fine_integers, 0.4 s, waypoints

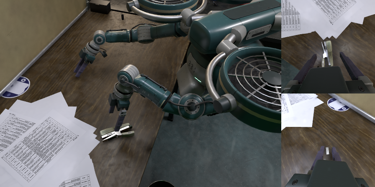R 502 -463 19, 64 -2 -77, -3 -100 0, 26. L 449 -48 98, 29 -4 -96, -12 -99 0, 80. Camera 576 462 834, -28 -60 -75, -90 43 0
50243,-46253,1940,29387,-413,10710,2602,44899,-4791,9834,30808,-1902,4656,8000

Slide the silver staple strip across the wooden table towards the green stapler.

50205,-46134,1372,29425,-282,10739,802,44887,-4780,9802,30809,-1904,4652,8000
